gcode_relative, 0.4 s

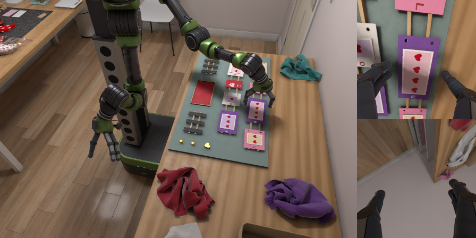R 119 -687 160, 16 -74 -65, 90 -16 41, 126, tips 0 -75 146, 12 74 147, -12 74 147. L 686 -160 54, 0 0 -100, 100 -2 0, 101, tips 0 60 145, 12 -58 146, -12 -58 146. Base. Camera 574 -1153 985, -20 64 -74, 97 25 -4

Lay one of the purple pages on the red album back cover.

T2 G91 G1 X0.6 Y0.2 Z-17.7 A0.0 B0.0 C0.0 S101.1
